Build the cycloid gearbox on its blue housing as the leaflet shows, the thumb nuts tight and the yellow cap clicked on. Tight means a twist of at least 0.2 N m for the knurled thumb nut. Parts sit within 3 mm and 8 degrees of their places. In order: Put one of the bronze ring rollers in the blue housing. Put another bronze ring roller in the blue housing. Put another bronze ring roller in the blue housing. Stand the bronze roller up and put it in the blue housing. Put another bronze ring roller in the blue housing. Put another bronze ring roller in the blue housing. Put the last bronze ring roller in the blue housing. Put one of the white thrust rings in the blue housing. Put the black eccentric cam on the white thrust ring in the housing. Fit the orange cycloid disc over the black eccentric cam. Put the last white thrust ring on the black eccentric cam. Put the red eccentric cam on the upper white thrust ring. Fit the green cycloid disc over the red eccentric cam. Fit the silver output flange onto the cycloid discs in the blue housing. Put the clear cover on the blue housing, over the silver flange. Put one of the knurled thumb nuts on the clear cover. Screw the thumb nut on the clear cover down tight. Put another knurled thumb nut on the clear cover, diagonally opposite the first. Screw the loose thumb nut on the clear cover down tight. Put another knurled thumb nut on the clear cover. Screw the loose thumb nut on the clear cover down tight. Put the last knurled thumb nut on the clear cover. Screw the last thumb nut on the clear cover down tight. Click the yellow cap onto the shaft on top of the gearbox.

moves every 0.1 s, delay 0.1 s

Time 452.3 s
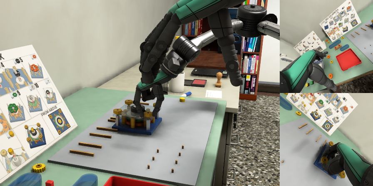C515 R508578479501600499406502534017t514531624i524565626m506561625r491540559l479539553e593511528 L518520359500600500598500479096t515512623i521394624m504394625r487393622l472396602e571522292

R500500499501555500500t503511497i498493498m500497498r499501498
R499500500501555499500t503510498m500497499l500501499e462494462
R499499500501554499500t503512497i498493498r500501499
R499499500501554499500t504516496i499492498m500496499r500502499l500501499e471498463
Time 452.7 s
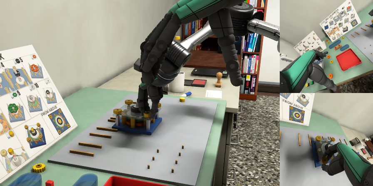C515 R508578479501600498459502591018t514529624i524564625m506560624r490541557l479541552e577509516 L518520358500600500598500479096t515512623i521394624m504394625r487393622l472396602e571522292

R499500501501555500500t502511498i499495499m500497499r500501500e475499464
R499500501501555500500t501502500i500499500m500499500r500499500l500500501e479498465
R499499501501548500500t501499500i500501500m500501500l500499501
R499499502501527500500t501499500i500502500m500502500r500499500
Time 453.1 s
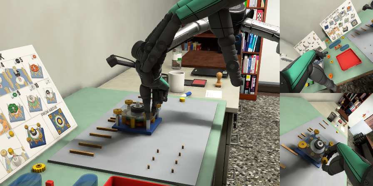C515 R508578479500600498535502594019t512528625i524563626m506560625r490542556l478541551e566508501 L518520358500600500598500479096t515512623i521394624m504394625r487393622l472396602e572522292

R500500502500502500500t502498500i500503500m500502500
R500500501500475500500t501498500i500503500m500503500
R500499501500456500500t501497500i500503500m500504500e515483517
R501499500500448500500t500498499m500503499
